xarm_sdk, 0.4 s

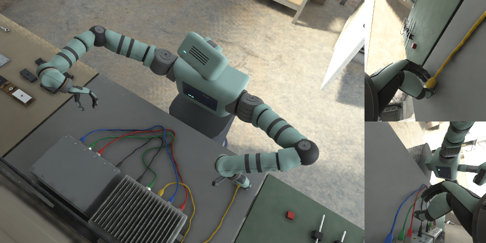R 486 -364 153, 29 44 -85, -84 54 0, 34, tips 13 16 105, 20 63 105, 5 62 105. L 356 354 21, -29 -3 -96, 8 -100 0, 24, tips 13 -20 104, 20 -56 105, 5 -57 105. Base. Camera 877 270 1141, -49 -22 -85, -54 84 9
right.set_servo_cartesian([485.9, -363.9, 153.1, -179.8, 31.6, -122.6])
right.set_gripper_position(356)
right.move_thumb(12.9, 16.1, 104.8)
right.move_index(20.3, 62.7, 105.2)
right.move_middle(5.3, 62.3, 105.3)
left.set_servo_cartesian([356.5, 353.9, 20.7, 179.8, 17.0, 4.6])
left.set_gripper_position(252)
left.move_thumb(12.7, -20.2, 104.1)
left.move_index(20.2, -56.5, 105.2)
left.move_middle(5.4, -56.8, 105.2)
base.move(0.0, 0.0, 0.0)

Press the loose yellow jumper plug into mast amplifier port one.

right.set_servo_cartesian([485.5, -364.0, 153.2, -179.8, 31.6, -122.6])
right.set_gripper_position(360)
right.move_thumb(12.8, 16.2, 104.8)
right.move_index(20.3, 62.5, 105.1)
left.set_servo_cartesian([356.5, 353.3, 14.4, 179.7, 16.9, 4.6])
left.set_gripper_position(124)
left.move_thumb(12.7, -24.2, 104.1)
left.move_index(20.3, -48.3, 105.3)
left.move_middle(5.4, -48.6, 105.2)
